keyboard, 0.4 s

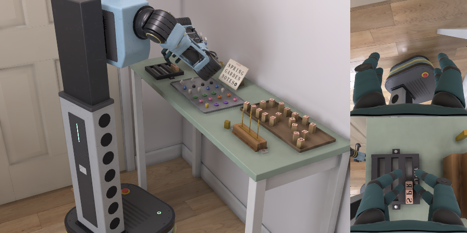R -25 742 1978, -22 87 45, 90 0 44, 24, tips 19 -20 131, 19 20 131, -19 19 131, -19 -19 131. L -452 1162 1970, 0 100 0, 96 0 30, 112, tips 19 66 131, 19 -66 131, -19 -66 131, -19 66 131. Base. Camera 1626, -1 47 88, 100 1 0

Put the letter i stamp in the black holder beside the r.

R> d50 r27 s73 q4
